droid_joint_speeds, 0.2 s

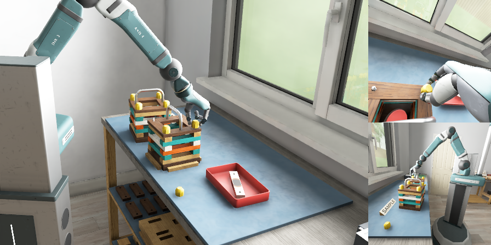R joints 70 26 113 8 24, 270 -507 176, 22 11 -97, 1 -99 -11, 11, tips 15 28 124, 16 64 125, 7 43 70. Torso joints 663. Base. Camera -1036 -506 714, 92 3 -38, 4 -100 3

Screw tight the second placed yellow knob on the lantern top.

[-0.05, 0.06, -0.18, 0.22, -0.76, 0.85, -0.001, -0.026, 0.005, -0.001, 0.026, 0.004, 0.000, 0.000, 0.000, 0.000, 0.000, 0.000, 0.00]
